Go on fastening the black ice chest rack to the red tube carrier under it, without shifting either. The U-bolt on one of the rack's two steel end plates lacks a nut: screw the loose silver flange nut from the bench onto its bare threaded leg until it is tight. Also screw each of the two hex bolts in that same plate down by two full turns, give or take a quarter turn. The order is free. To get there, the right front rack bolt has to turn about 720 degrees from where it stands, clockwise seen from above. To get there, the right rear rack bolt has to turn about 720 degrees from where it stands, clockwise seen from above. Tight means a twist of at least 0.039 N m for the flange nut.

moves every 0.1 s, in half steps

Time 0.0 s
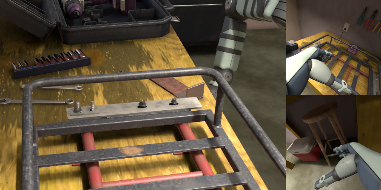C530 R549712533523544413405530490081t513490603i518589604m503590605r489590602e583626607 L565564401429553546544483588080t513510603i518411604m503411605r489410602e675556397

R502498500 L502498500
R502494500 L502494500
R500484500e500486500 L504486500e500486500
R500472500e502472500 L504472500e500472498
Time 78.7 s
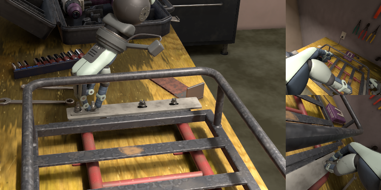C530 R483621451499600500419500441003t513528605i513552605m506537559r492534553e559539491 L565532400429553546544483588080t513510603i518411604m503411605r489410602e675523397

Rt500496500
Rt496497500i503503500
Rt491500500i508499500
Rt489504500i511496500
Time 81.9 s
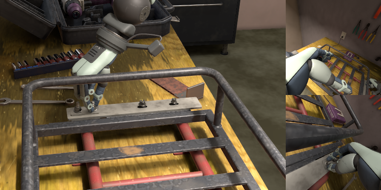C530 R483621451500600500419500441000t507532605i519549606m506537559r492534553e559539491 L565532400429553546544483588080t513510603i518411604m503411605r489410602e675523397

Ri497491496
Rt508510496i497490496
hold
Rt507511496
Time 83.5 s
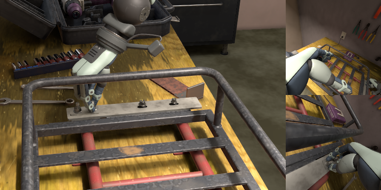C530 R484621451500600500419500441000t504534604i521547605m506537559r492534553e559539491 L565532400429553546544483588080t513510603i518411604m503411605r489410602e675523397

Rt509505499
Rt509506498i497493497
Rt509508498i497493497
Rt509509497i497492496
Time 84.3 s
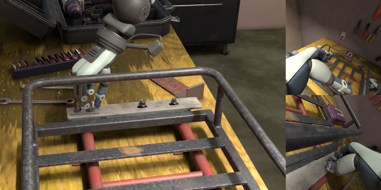C530 R483621451500600500419500441001t512530605i515550605m506537559r492534553e559539491 L565532400429553546544483588080t513510603i518411604m503411605r489410602e675523397

Rt502499500i498501500
Rt502496500i498504500
Rt501496500i498505500
Rt498497500i502503500
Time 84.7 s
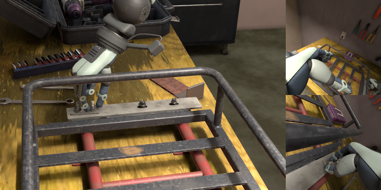C530 R484621451500600500419500441006t513527605i513553606m506537559r492534553e559539491 L565531400429553546544483588080t513510603i518411604m503411605r489410602e675523397

Rt493500500i507500500
Rt489503500i510497500
Rt490505500i509495500
Rt496507499i503494499
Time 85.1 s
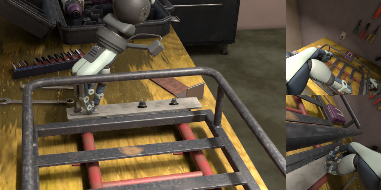C530 R483621451499600500419500441003t502528605i523551606m506537559r492534553e559539491 L565532400429553546544483588080t513510603i518411604m503411605r489410602e675523397

Rt504509499i498492498
Rt509511498i495489497
Rt510507499i496492498
hold
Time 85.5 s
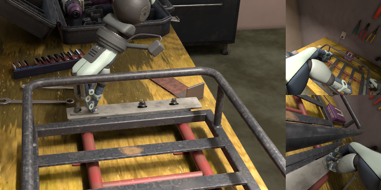C530 R483621451500600500419500441000t506533605i521547606m506537559r492534553e559539491 L565532400429553546544483588080t513510603i518411604m503411605r489410602e675523397

Ri497493497
Rt508507498i496492497
Rt508508497i496492496
Rt508509496i496491496
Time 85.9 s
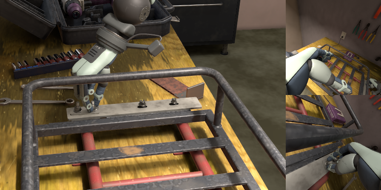C530 R483621451500600500419500441000t508531605i517549606m506537559r492534553e559539491 L565532400429553546544483588080t513510603i518411604m503411605r489410602e675523397

Rt508510496
Rt508511496i498490496
hold
Rt503500500i499501500
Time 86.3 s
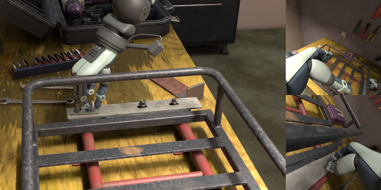C530 R483621451499600500419500441002t513530605i513551605m506537559r492534553e559539491 L565532400429553546544483588080t513510603i518411604m503411605r489410602e675523397

Rt501497500i499503500
Rt501495500i500504500
Rt499496500i501503500
Rt494498500i505501500
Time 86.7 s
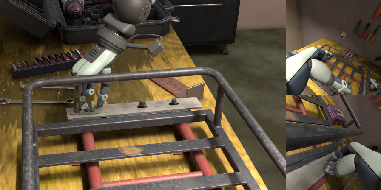C530 R484621451500600500419500441008t513525605i514554605m506537559r492534553e559539491 L565531400429553546544483588080t513510603i518411604m503411605r489410602e675523397

Rt490502500i509498500
Rt489505500i509496500
Rt494507499i506495499
Rt501509499i500493499
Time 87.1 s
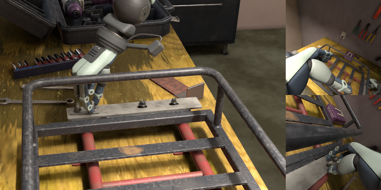C530 R483621451500600500419500441001t502530605i523550605m506537559r492534553e559539491 L565532400429553546544483588080t513510603i518411604m503411605r489410602e675523397

Rt507511498i496490497
Rt509511498i495489497
Rt509506499i496493498
hold
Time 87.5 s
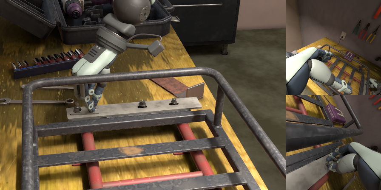C530 R484621451500600500419500441000t505533605i520547605m506537559r492534553e559539491 L565532400429553546544483588080t513510603i518411604m503411605r489410602e675523397

Rt509506498i497493497
Ri497492497
Rt509509497
Rt509510496i497491496
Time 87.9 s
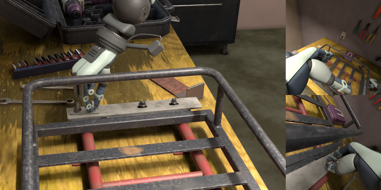C530 R483621451499600500419500441000t508531605i518549606m506537559r492534553e559539491 L565532400429553546544483588080t513510603i518411604m503411605r489410602e675523397

hold
Ri498490496
hold
Rt502498500i499502500
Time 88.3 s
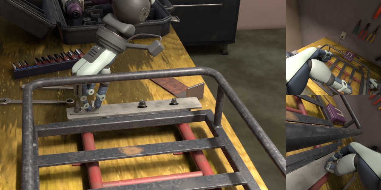C530 R483621451499600500419500441002t513530605i513551605m506537559r492534553e559539491 L565532400429553546544483588080t513510603i518411604m503411605r489410602e675523397

Rt501495500i499505500
R502500502
Rt496497500i503502500
Rt492501500i508500500
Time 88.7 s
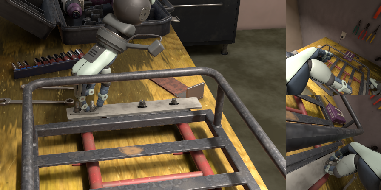C530 R483621451499600500419500441008t511525605i515554605m506537559r492534553e559539491 L565531400429553546544483588080t513510603i518411604m503411605r489410602e675523397

Rt489504500i510497500
Rt492506500i508495500
Rt498507499i503493499
Rt505510498i497491498
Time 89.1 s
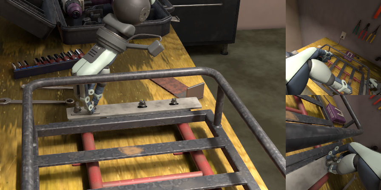C530 R483622451500600500419500441000t503532604i523548605m506537559r492534553e559539491 L565532400429553546544483588080t513510603i518411604m503411605r489410602e675523397

Rt509511498i495489497
Rt509506499i495493498
Rt509506499
hold
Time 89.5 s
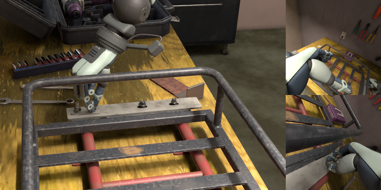C530 R483621451499600500419500441000t506532605i519548606m506537559r492534553e559539491 L565532400429553546544483588080t513510603i518411604m503411605r489410602e675523397

Rt508508498i497492497
Rt509508497
Rt509509496i497491496
Ri497491496
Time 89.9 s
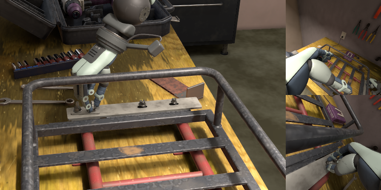C530 R483621451499600500419500441000t509531605i517549606m506537559r492534553e559539491 L565532400429553546544483588080t513510603i518411604m503411605r489410602e675523397

Rt508511496i498490496
hold
Rt502500500i499501500
Rt501497500i499504500
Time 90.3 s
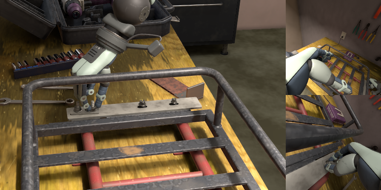C530 R483621451499600500419500441003t513528605i513551606m506537559r492534553e559539491 L565531400429553546544483588080t513510603i518411604m503411605r489410602e675523397

Rt501496500i499505500
Rt498497500i501503500
Rt494499500i506501500
Rt489503500i509498500
